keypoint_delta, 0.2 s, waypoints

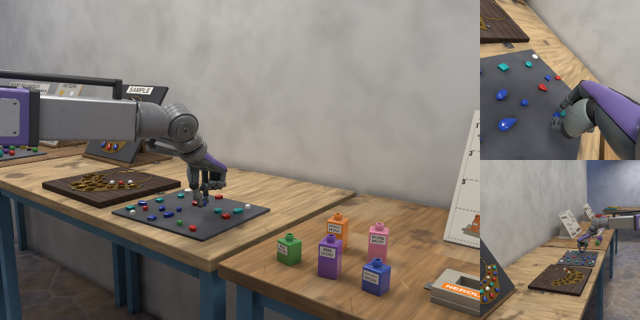R -87 317 1029, 0 100 0, 47 0 88, 0, tips 15 38 122, 16 63 122, 7 35 82, -8 31 75, -17 32 67. Base. Camera 363, 0 21 98, 100 0 0

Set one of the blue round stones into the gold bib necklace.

R479479516499500501499500501t500503499i500498500r500500500l500500501
